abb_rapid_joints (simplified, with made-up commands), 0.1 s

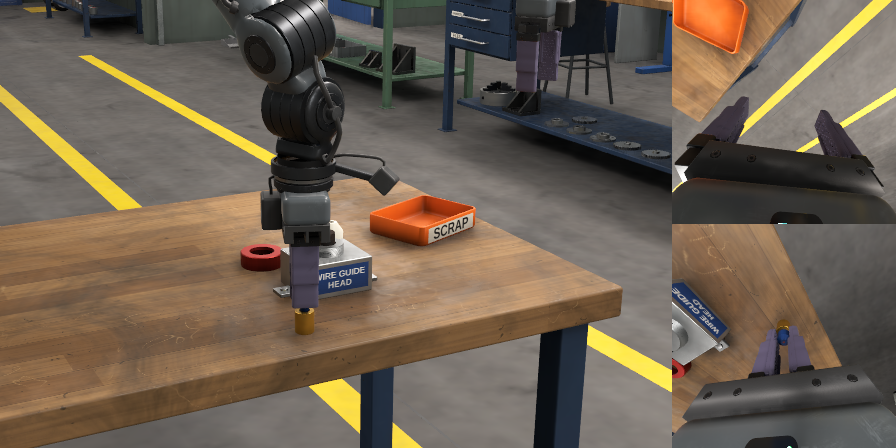R joints 25 46 -58 51 -47 -17 -137, 374 -474 48, 0 0 -100, 55 -83 0, 17. L joints 7 -3 -19 86 -2 -94 21, 453 98 202, 0 0 -100, 0 100 0, 94. Torso joints 787. Base. Camera 922 -1458 491, -44 85 -31, 89 46 0
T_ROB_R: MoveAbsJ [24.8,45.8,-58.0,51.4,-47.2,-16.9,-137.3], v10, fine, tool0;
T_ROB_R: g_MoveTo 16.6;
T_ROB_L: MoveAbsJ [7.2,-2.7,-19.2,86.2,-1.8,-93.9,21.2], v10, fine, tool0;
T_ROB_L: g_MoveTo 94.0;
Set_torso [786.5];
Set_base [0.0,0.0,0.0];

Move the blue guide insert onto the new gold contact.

T_ROB_R: MoveAbsJ [25.0,45.0,-58.3,49.9,-46.6,-16.6,-137.9], v60, fine, tool0;
T_ROB_R: g_MoveTo 0.1;
Set_base [-0.1,0.1,0.0];
